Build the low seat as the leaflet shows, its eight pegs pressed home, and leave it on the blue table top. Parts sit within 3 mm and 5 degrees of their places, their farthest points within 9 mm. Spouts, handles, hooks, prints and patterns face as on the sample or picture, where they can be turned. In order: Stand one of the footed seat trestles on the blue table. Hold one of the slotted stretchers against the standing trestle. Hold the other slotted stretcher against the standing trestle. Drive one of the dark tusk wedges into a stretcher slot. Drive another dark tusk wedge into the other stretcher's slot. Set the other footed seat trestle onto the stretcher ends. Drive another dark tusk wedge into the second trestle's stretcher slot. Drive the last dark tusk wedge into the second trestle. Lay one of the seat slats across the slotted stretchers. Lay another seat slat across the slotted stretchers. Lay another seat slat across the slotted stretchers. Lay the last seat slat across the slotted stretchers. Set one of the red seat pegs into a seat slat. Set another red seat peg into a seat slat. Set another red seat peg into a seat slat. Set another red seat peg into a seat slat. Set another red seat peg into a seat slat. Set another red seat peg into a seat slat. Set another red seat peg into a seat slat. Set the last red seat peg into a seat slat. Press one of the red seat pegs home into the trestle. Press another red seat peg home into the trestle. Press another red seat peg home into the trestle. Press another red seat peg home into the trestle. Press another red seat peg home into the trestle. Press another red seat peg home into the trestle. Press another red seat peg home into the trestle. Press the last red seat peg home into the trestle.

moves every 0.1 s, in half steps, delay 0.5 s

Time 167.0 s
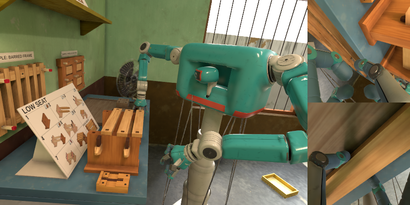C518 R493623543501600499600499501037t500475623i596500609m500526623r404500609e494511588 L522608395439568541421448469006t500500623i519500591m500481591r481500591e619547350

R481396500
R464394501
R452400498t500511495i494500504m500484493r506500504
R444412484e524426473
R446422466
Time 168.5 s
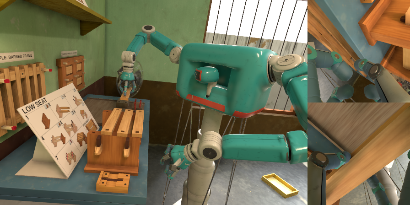C518 R468576522501600500600499501036t500476623i590500614m500525623r411500614e492487581 L522608395439568541421448469006t500500623i519500591m500481591r481500591e619547350

R483498407
R486500413
R488504414
R489508413
R491510409
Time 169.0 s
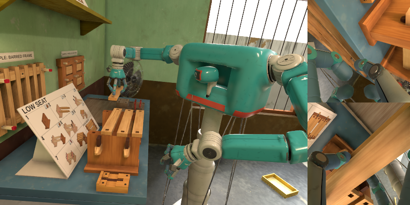C518 R458570493501600500600499501036t500476623i590500614m500525623r411500614e474519564 L521608395439568541421448469006t500500623i519500591m500481591r481500591e619547350

R492512408
R493514403
R494516401499502502500
R495516414
R498512432
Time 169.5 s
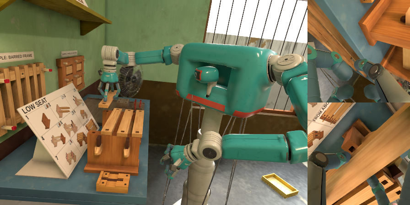C518 R453571468500600501600500501036t500476623i590500614m500525623r411500614e467528539 L522608395439568541421448469006t500500623i519500591m500481591r481500591e619547350

R501504465
R501498491
hold
hold
hold
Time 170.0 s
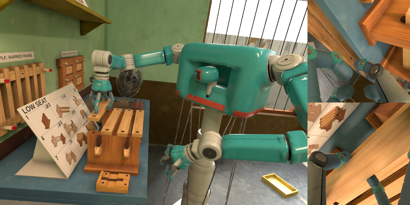C518 R451576442499600501600501501036t500476623i590500614m500525623r411500614e467530513 L521608395439568541421448469006t500500623i519500591m500481591r481500591e619547350

hold
R502496504
hold
hold
hold
R502514501501500498500
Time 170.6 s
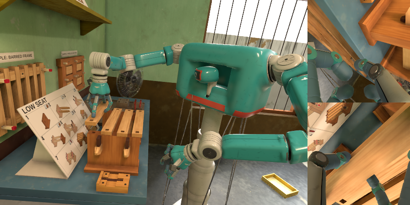C518 R450577437499600501600501501036t500476623i590500614m500525623r411500614e468530508 L521608395439568541421448469006t500500623i519500591m500481591r481500591e619547350

R503530502
R503532502503500499500
R503522502
R504518500
R503516502t500508497i496500503m500487495r504500503
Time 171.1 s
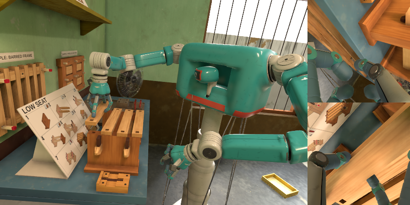C518 R450577438499600501600501501036t500476623i590500614m500525623r411500614e468530508 L521608395439568541421448469006t500500623i519500591m500481591r481500591e619547350

Rt500503499i499500501m500496499r501500501
R502498501t500499500i501500500m500501500r501500500
Rt500498500m500502500r501500500
Rm500502500
Ri501500499r501500501
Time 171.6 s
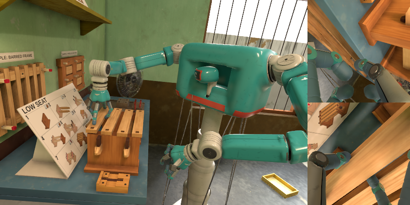C518 R451585438500600502600500501036t500476623i590500614m500525623r411500614e469533507 L522608395439568541421448469006t500500623i519500591m500481591r481500591e619547350

hold
R502496501i502500498
R502488501i502500498
R502480501i503500497
R502470501
R502466501t500499500i506500495r497500498
R501462503t500498500r495500496
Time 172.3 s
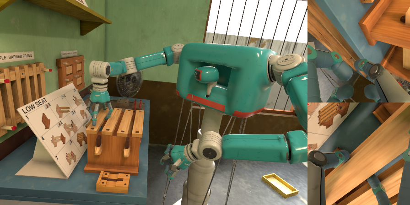C518 R451586438500600502600500501040t500473623i589500615m500527623r410500613e470534508 L522608395439568541421448469006t500500623i519500591m500481591r481500591e619547350

R501462503i504500496m500501500r494500496
R502474501
Rr497500497
R502496501
hold
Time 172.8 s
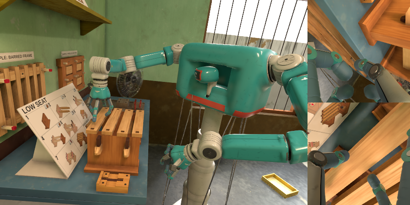C518 R451581438500600502600500501041t500473623i588500615m500528623r411500614e469531507 L522608395439568541421448469006t500500623i519500591m500481591r481500591e619547350

Ri507500494
Rt500493502i504500496m500506502r502500502
Rt500480504i497500502m500520504r510500508
Rt500467502i487500507m500534502r518500512
Rt500462498i484500508m500537498r520500512
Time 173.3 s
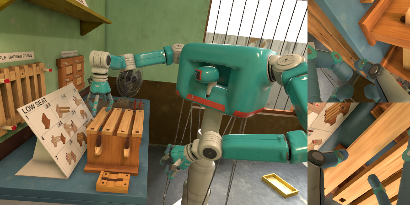C518 R451576438500600502600500501044t500471623i588500615m500529623r405500609e468529508 L522608395439568541421448469006t500500623i519500591m500481591r481500591e619547350

Rt500474496i488500505m500528496r515500508
Rt500487497
Rt500496499i499500499m500506498r504500502
hold
R501496506t500505500i497500499m500496500r506500501
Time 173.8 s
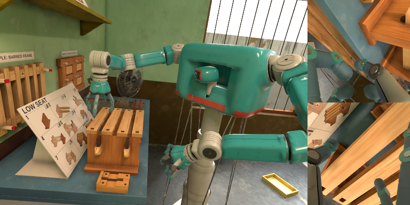C518 R451576438500600502600500501091t500447627i581500620m500552627r415500617e468529507 L522608395439568541421448469006t500500623i519500591m500481591r481500591e619547350

R503492533t500512500i489500500m500488500r513500501
R504486564i488500500r512500500
R506480589t500509499i489500499m500490499r510500499
R506478599t500507499i489500499m500490499r510500499
R510480601t500506500i489500500m500489500r511500500e494476603
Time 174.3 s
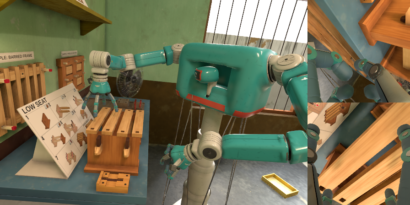C518 R451576438500600502600500501126t500427623i572500623m500572623r427500623e468529507 L522608395439568541421448469006t500500623i519500591m500481591r481500591e619547350

R510482601498502499500t500506500i488500500m500488500r512500500e500468604
R510486601t500506500i487500500m500488500r512500500e511478602
R511488602t500507500i488500500m500488500r512500500e519478597
R514494598t500508500i488500500m500488500r512500500e524470593
R513498596t500508500i488500500m500488500r512500500
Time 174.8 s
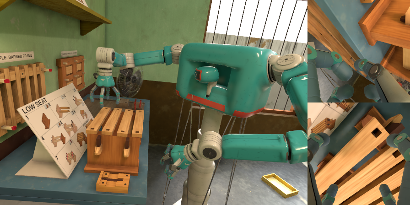C518 R452572458500600502600500501099t500443623i555500623m500556623r444500623e466528525 L522608395439568541421448469006t500500623i519500591m500481591r481500591e619547350

R516500595t500509500i488500500m500488500r512500500
R517504596t500511500i488500500m500488500r512500500
R519508594t500512500i488500500m500488500r512500500
R520510593500502500500t500512500i488500500m500488500r512500500
R521516594t500512500i495500500m500489500r511500500
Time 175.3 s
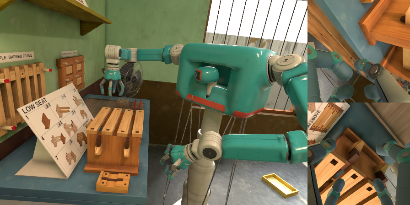C518 R455570485500600501600500499072t500453623i538500623m500539623r461500623e470521553 L522608395439568541421448469006t500500623i519500591m500481591r481500591e619547350

R524520598t500512500i494500500m500494500r506500500
R526524597t500512500i496500500m500496500r504500500
R526528594t500506498i488500496m500489496r511500496
R526532594t500503500i498500500m500499500r501500500
R528536594t500505498i493500497m500493497r507500497
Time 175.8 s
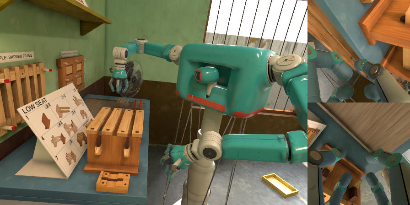C518 R460572511501600500600499498040t500469623i522500623m500522623r478500624e483505576 L522608395439568541421448469006t500500623i519500591m500481591r481500591e619547350

R531540593500502500500t500511495i488500493m500487493r513500493
R533544590t500501500i501500500m500501500r499500500
R534548588t500498502i506500503m500507503r493500503
R533552590r491500504
R533554590
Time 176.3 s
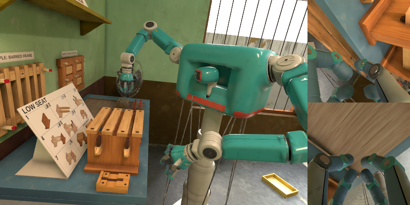C518 R467581537501600500600499498019t500481623i514500622m500513622r487500622e497478580 L522608395439568541421448469006t500500623i519500591m500481591r481500591e619547350

R534550585
R530542573
R524532555i501500500
R513518532
hold
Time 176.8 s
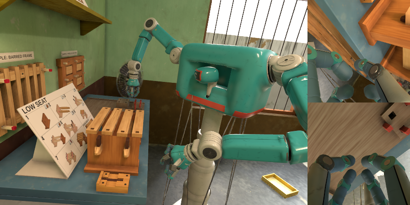C518 R477594562502600500600498497018t500483623i515500623m500515623r485500623e500472578 L522608395439568541421448469006t500500623i519500591m500481591r481500591e619547350

hold
R500496500
hold
R499500502499502502500
R497518505
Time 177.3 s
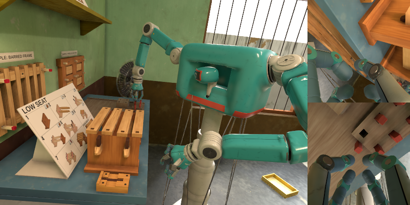C518 R483603576502600500600498497020t500483623i516500623m500517623r484500623e498478581 L522608395439568541421448469006t500500623i519500591m500481591r481500591e619547350

R496536507498502499500
R494540506498502499500
R496536502t500504500i496500500m500495500r504500500
R500530500t500505500i495500500r505500500
R500524500t500505500i495500500m500494500r505500500
R501514503t500505500i495500500m500494500r505500500
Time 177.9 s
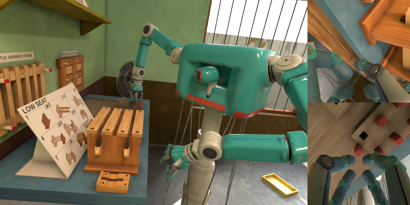C518 R483606577501600500600499496020t500483623i517500623m500517623r484500623e497480581 L522608395439568541421448469006t500500623i519500591m500481591r481500591e619547350

Rt500504498i494500497m500494497r506500497
Rt500512493i482500489m500482488r518500489
Rt500519487i473500480m500473479r527500480
R500498500t500517489i476500483m500475482r524500483
Rm500476483
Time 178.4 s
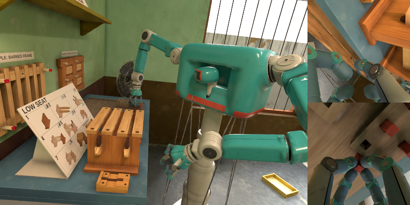C518 R482615577502600499600498496010t500488623i513500623m500512624r488500623e496490585 L522608395439568541421448469006t500500623i519500591m500481591r481500591e619547350

hold
Rt500517489i476500483r524500483
hold
R500498500
hold
hold
